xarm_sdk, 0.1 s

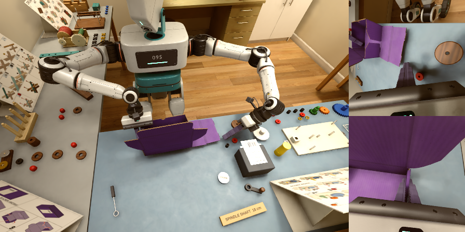R 507 -112 34, 50 7 -86, 3 -100 -6, 9. L 508 294 28, 1 -58 -81, -36 76 -55, 0. Base. Camera 879 -29 771, -58 10 -81, 15 99 1
right.set_servo_cartesian([506.9, -111.6, 33.8, -176.1, -30.0, -0.3])
right.set_gripper_position(59)
left.set_servo_cartesian([508.1, 294.2, 28.3, -146.1, -11.7, -162.3])
left.set_gripper_position(0)
base.move(0.0, 0.0, 0.0)

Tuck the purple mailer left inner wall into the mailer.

right.set_servo_cartesian([506.7, -114.1, 29.9, -171.3, -29.4, -2.7])
right.set_gripper_position(0)
left.set_servo_cartesian([508.1, 286.3, 22.8, -146.2, -11.7, -162.3])
